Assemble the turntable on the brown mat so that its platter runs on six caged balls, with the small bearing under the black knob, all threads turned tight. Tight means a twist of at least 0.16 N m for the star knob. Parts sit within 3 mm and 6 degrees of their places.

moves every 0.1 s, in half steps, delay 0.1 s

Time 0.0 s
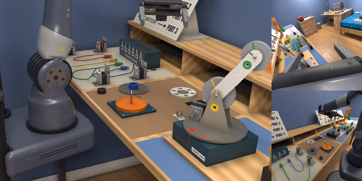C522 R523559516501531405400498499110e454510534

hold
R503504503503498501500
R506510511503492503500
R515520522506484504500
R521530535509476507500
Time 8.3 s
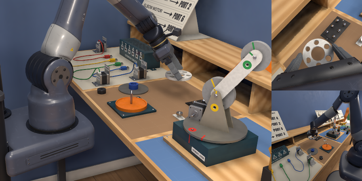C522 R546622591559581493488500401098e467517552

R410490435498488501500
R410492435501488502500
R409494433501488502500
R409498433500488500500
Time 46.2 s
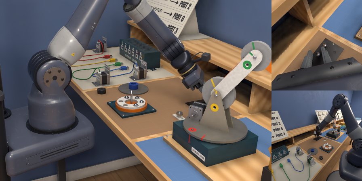C522 R574637564565574486480500402030e489527550

hold
R500506500
R500514500
R500520500
R497520499
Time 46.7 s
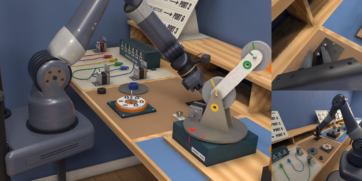C522 R575639565565574486480500402030e490527550

R497514499
R499506498
R499502498
hold
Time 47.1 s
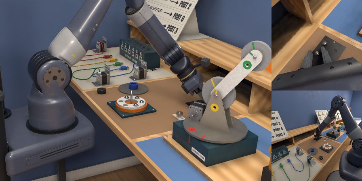C522 R574641564565574486480500402030e492529551

hold
R500500500500500500478
hold
hold
hold
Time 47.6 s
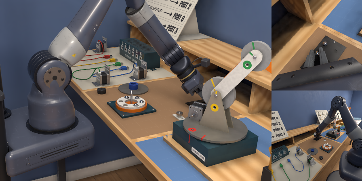C522 R574642565565574486480500402015e492529551

hold
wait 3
R497482499
R497462499500498500500
R489434498501498502500
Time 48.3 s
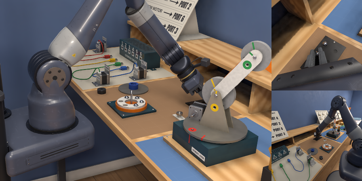C522 R574640565565574486480500402014e491528551

R476414498501496504500
R448416498501496504500
R422432497499494504500
R402460495500494506500
